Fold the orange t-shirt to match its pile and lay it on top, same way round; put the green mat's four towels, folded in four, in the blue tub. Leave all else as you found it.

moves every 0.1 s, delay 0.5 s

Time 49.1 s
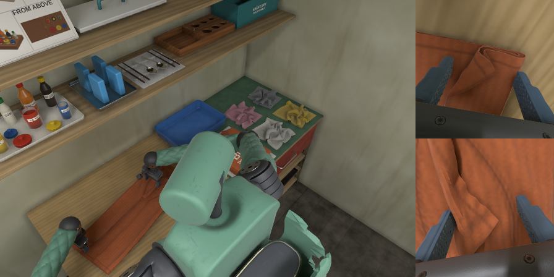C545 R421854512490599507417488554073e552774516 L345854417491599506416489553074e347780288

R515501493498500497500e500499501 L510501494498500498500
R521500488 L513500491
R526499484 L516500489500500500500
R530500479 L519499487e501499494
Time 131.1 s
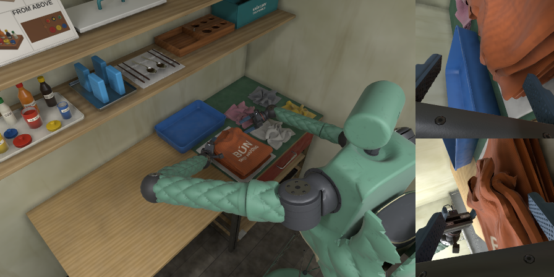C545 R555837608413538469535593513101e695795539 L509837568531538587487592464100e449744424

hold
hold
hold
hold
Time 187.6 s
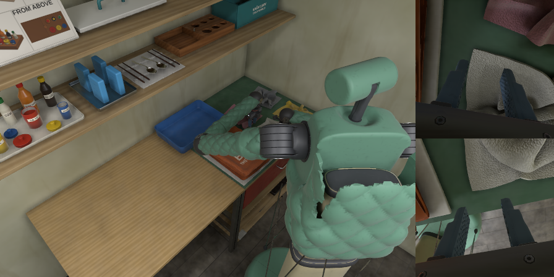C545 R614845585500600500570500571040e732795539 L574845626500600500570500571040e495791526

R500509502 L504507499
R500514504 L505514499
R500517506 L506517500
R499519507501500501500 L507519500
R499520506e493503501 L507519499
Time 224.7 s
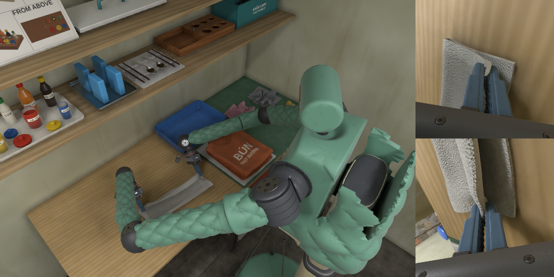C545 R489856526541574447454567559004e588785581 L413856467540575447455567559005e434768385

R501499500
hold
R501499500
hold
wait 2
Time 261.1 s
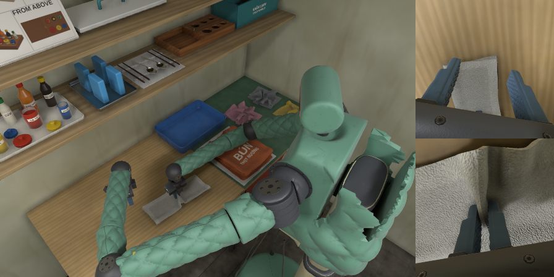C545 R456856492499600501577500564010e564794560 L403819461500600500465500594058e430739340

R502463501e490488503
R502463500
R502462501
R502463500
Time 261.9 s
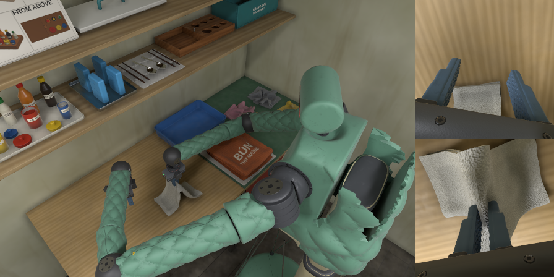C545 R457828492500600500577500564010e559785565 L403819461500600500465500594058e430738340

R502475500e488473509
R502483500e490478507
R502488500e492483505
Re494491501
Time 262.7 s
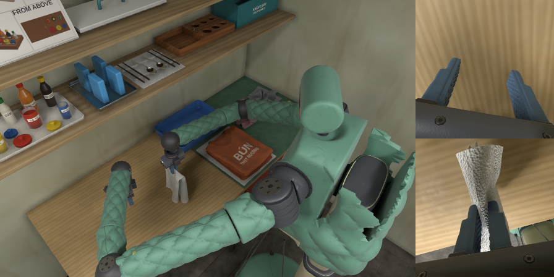C545 R457803492500600500577500564010e552767573 L403819461500600500465500594058e430738340

hold
hold
hold
hold
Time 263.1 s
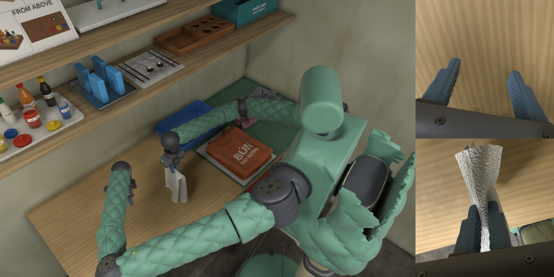C545 R457803492500600500577500564010e551765574 L403819461500600500465500594058e430738340

hold
hold
hold
hold
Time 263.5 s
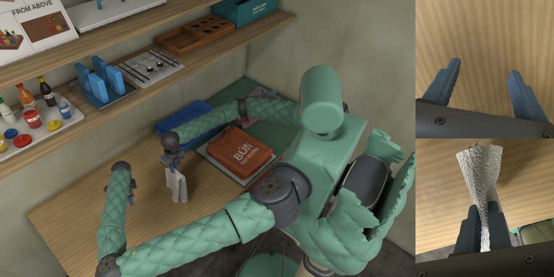C545 R457803492500600500577500564010e551765574 L403819461500600500465500594058e430738340

hold
hold
hold
hold
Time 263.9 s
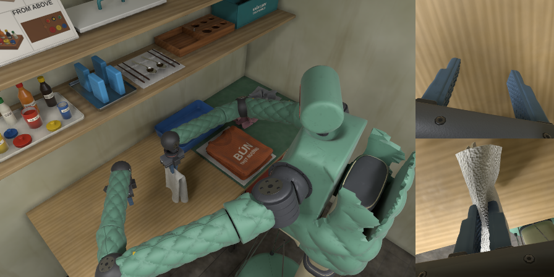C545 R457803492500600500577500564010e551765574 L403819461500600500465500594058e430738340

hold
hold
hold
hold
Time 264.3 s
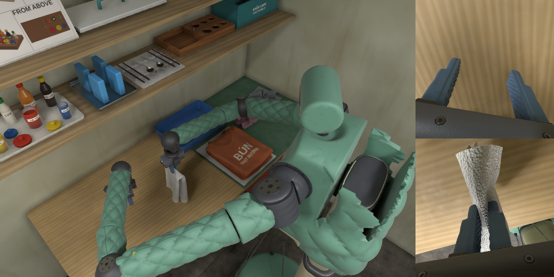C545 R457803492500600500577500564010e551765574 L403819461500600500465500594058e430738340

hold
hold
hold
hold
hold
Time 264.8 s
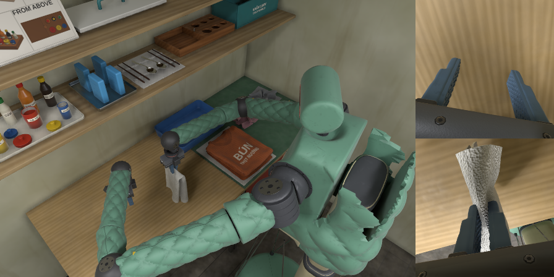C545 R457803492500600500577500564010e551765574 L403819461500600500465500594058e430738340

hold
hold
R502497502
R503496504501498501500
R504493509502495501500
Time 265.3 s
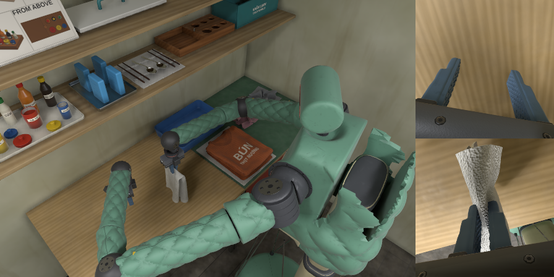C545 R457803492500600500577500564010e551765574 L403819461500600500465500594058e430738340

R505491513503493502500
R506488520504491503500
R507486525505489504500
R507485530506487504500
R507487533506487504500
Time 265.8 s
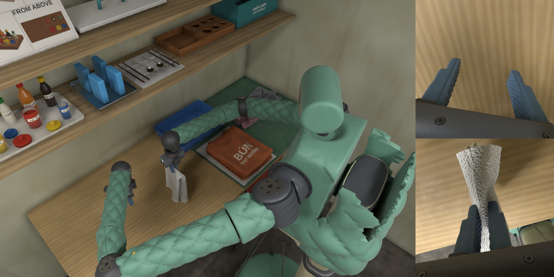C545 R457802493500600501576500565010e552763575 L403819461500600500465500594058e430738340

R507487535506487504500
R507489537507486504500e518480520
R507490540507486504500e521480521
R506492543507486503500e523482520
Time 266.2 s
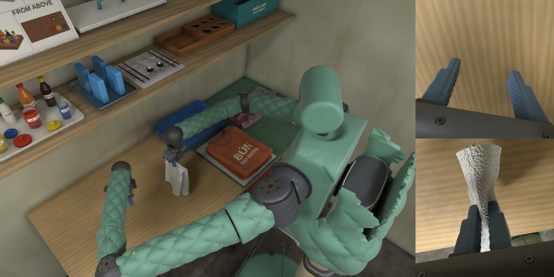C545 R459798500495600506568499574010e555759580 L403819461500600500465500594058e430738340

R506493545508485502500e523483518
R505494547509485502500e524483517
R505495553510484502500e526483517
R504495556510484501500e526483516
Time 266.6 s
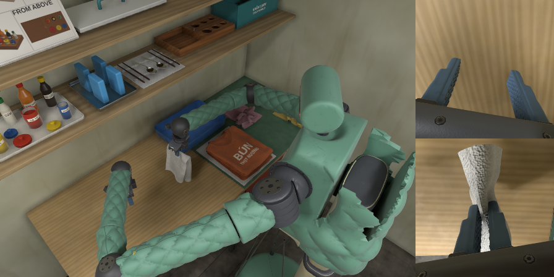C545 R461793515488598514552495585010e564751589 L403819461500600500465500594058e430738340

R503496555509486501500e526486514
R502496553508487501500e525487512
R503496545507488501500e520489509
R503497536506491501500e516493507
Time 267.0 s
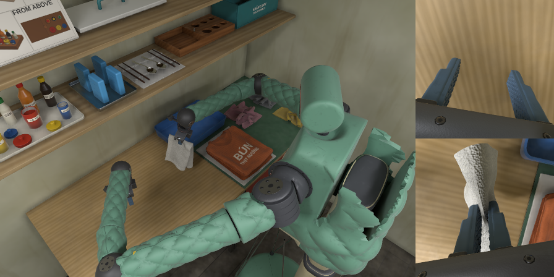C545 R464791534480596521533486593010e576743598 L403819461500600500465500594058e430738340

R502498525505494501500e510497504
R502498514503496501500e503499501
R502498506
hold
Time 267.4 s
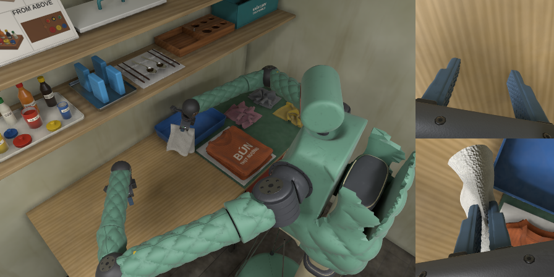C545 R465790561473592529511473596010e592734606 L403819462500600500465500594058e430738340

hold
hold
hold
hold
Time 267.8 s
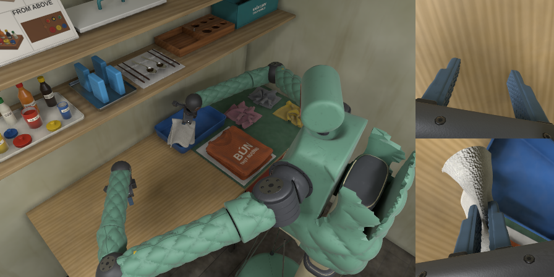C545 R465789570470590532504467594010e596733608 L403819461500600500465500594058e430738340

hold
hold
hold
hold
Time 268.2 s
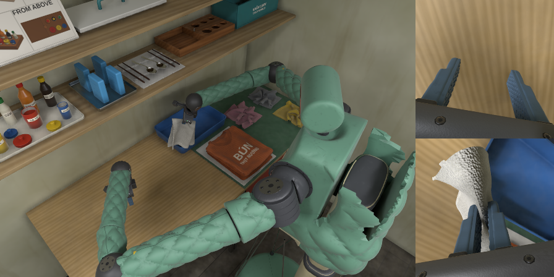C545 R465789570469590532504467594010e596733608 L403819461500600500465500594058e430739340

hold
hold
hold
hold
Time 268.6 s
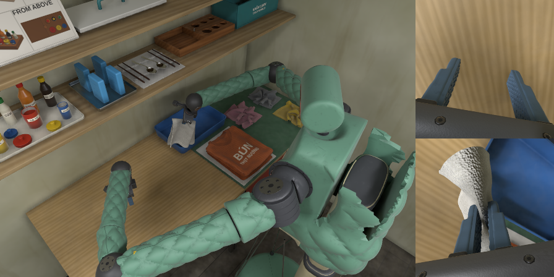C545 R465789570469590532504467594010e596733608 L403819462500600500465500594058e430739340

hold
hold
hold
hold
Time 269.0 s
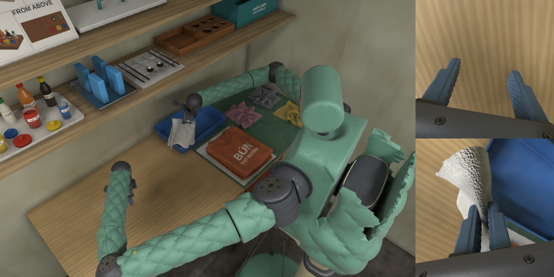C545 R465789570469590532504467594010e596733608 L403819461500600500465500594058e430739340

hold
hold
hold
hold
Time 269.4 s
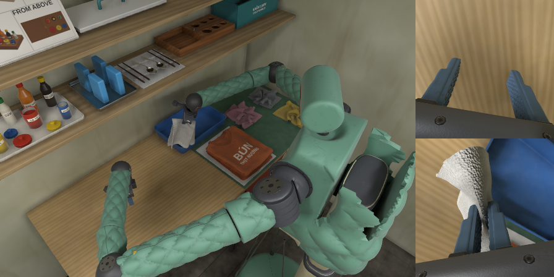C545 R465789570469590532504467594010e596733608 L403819461500600500465500594058e430739340

hold
hold
hold
hold
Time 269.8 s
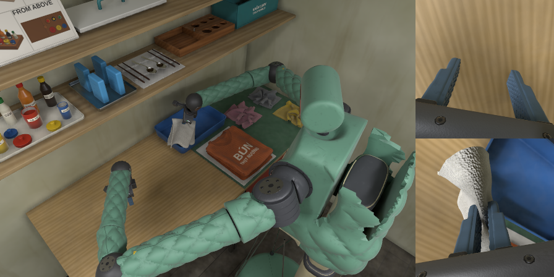C545 R465789570469590532504467594010e596733608 L403819461500600500465500594058e430739340

R502498503501498500500
R502498507501497500500
R502498513502497500500
R502498519503495500500
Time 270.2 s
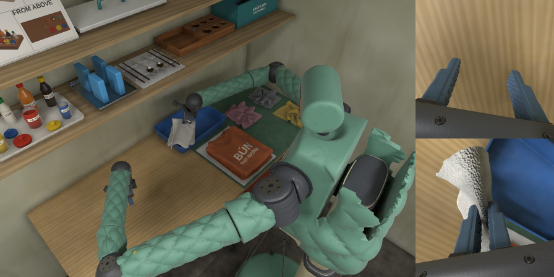C545 R465789570469590532504467594010e596733608 L403819461500600500465500594058e430739340

R503498526504493500500
R504498532505492500500
R506499541506491499500e514494504
R507500548506490498500e514492504
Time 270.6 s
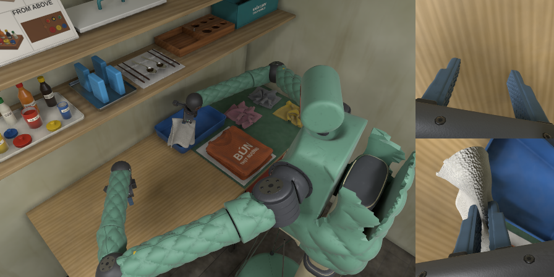C545 R465789572469589532501466594010e598732608 L403819461500600500465500594058e430739340

R507500551507489498500e515492504
R507500554507489498500e513494503
R508501556507489498500e514494503
R508502553507489498500
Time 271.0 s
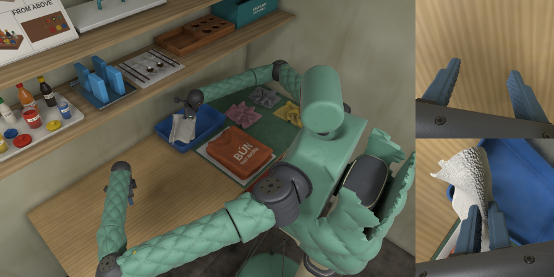C545 R466789582466588534493462592010e603731610 L403819462500600500465500594058e430739340

R508502551507490497500
R507502549507490497500
R506503546507489498500
R505503539507489498500
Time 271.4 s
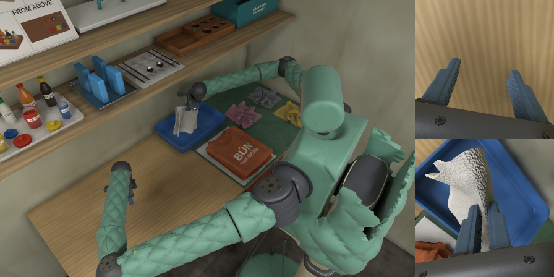C545 R469790604464586537478454586010e612726612 L403819461500600500465500594058e430738340

R504504536506492497500e494500499
R502504533504494498500e490500499
R501505530503495498500e488501499
R502507528503495498500
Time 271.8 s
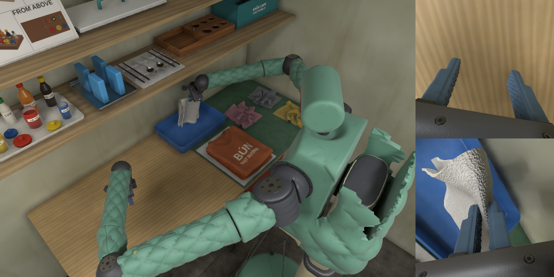C545 R472792627462584539463447577010e619724613 L403819462500600500465500594058e430739340

R501507526503495498500
R501508523503495498500
R501507519502496498500
R501506514502497498500
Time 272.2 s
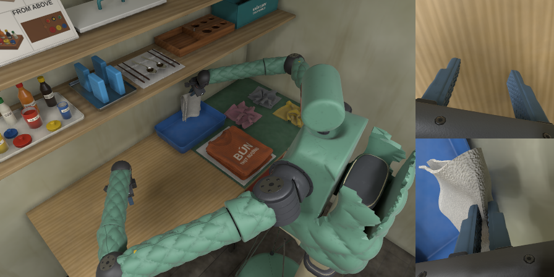C545 R473794643460582540452443567010e621723613 L403819462500600500465500594058e430738340

R500505510502497499500
R500504507
R500501504501498499500
R500499501
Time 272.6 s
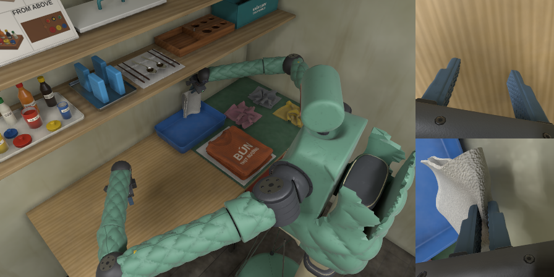C545 R473798655459582540446443562010e619724613 L403819462500600500465500594058e430738340

R501499500
hold
hold
hold
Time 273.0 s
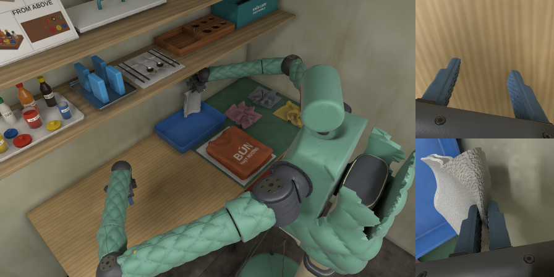C545 R473802660459582540443443559010e617725613 L403819462500600500465500594058e430738340

hold
hold
R500497498
hold
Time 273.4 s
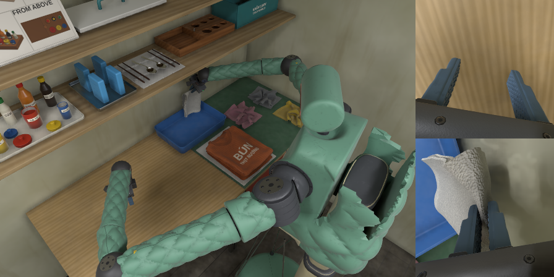C545 R473802661459582540442443558010e617725613 L403819462500600500465500594058e430738340

hold
hold
hold
hold
